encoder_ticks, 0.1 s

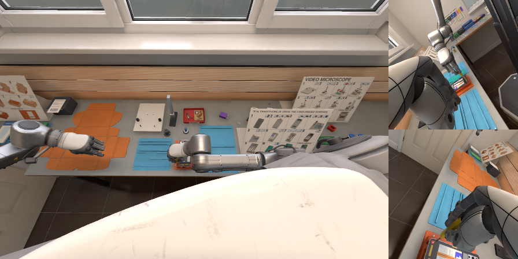R joints 11 32 -67 122 13 -59 15, 363 -10 122, 1 1 -100, 47 88 1, 4, tips 17 42 133, 26 62 135, 7 62 135, -11 36 73. L joints 42 73 -79 86 -35 64 60, 452 301 240, -9 -28 -95, 30 91 -30, 0, tips 23 -48 87, 19 -50 134, 6 -47 80, -11 -44 71. Torso joints 919. Base. Head -18 60. Camera 117 -20 838, 47 -16 -87, -31 -95 0
2175,2410,1290,3434,2198,1382,2214,4,17,42,133,26,62,135,7,62,135,-11,36,73,2523,2874,1153,3031,1651,2771,2728,0,23,-48,87,19,-50,134,6,-47,80,-11,-44,71,919,0,0,2048,1843,2730

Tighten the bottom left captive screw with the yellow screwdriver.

2375,2493,1180,3420,2519,1494,1961,0,21,61,125,24,52,131,6,53,130,-11,36,73,2522,2875,1153,3032,1651,2771,2726,0,23,-48,87,18,-51,134,6,-47,80,-11,-44,71,919,0,0,2048,1844,2730
